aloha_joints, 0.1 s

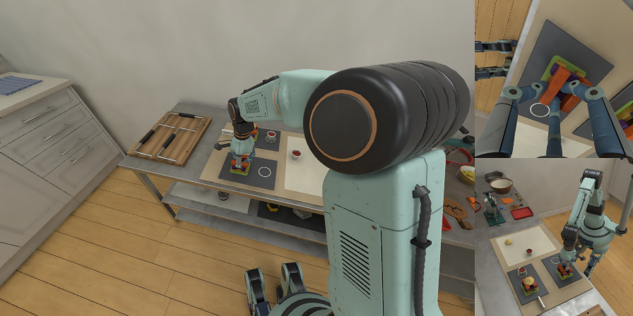R joints -14 19 93 -3 56 38, 478 122 72, 0 0 -100, 92 -38 0, 22, tips 0 -19 147, 15 11 146, -16 11 146. Torso joints 153. Base. Camera 60 199 581, 66 -9 -75, -14 -99 0
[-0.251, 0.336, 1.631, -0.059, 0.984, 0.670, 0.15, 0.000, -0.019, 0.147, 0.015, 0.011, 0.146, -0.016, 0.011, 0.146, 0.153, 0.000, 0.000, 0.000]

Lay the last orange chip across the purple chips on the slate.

[-0.251, 0.336, 1.632, -0.059, 0.982, 0.670, 0.05, 0.000, -0.014, 0.145, 0.013, 0.008, 0.145, -0.014, 0.007, 0.145, 0.154, 0.000, 0.000, 0.000]
